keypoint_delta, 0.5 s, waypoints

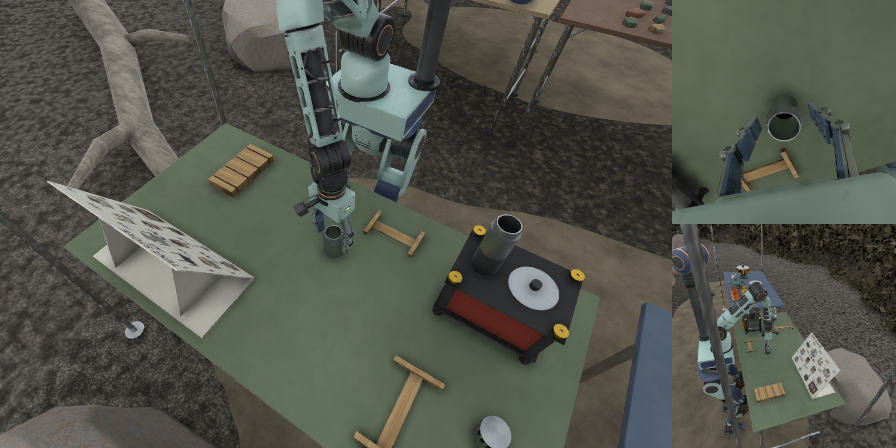R -9 797 562, 1 100 0, -74 1 67, 84. Base. Camera 866, 0 80 60, 100 0 0

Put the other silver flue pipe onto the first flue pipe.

R500506501501500499500500499 B500500500
